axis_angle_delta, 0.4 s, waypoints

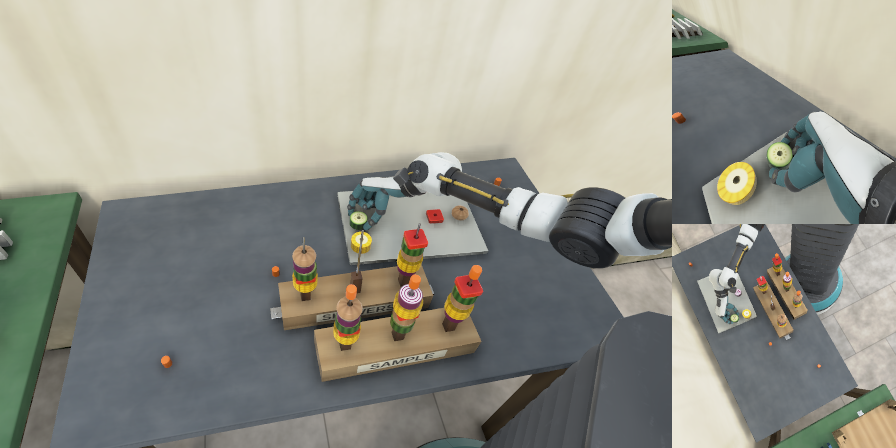R 580 -360 28, 18 48 -86, 94 -35 0, 24, tips 15 19 125, 15 73 126, 6 44 74, -10 40 66, -21 39 59. Base. Camera 327 265 791, 29 -58 -76, -87 -48 4

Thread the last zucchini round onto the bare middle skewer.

position: -0.3 0.6 2.5; rotation: 0.05 0.07 1.00 1.5; gripper: 0.8; thumb: 0.1 1.0 -0.2; index: 0.1 -0.9 -0.2; middle: 0.0 0.0 -0.5; ring: 0.0 0.0 -0.5; little: 0.1 0.1 -0.4
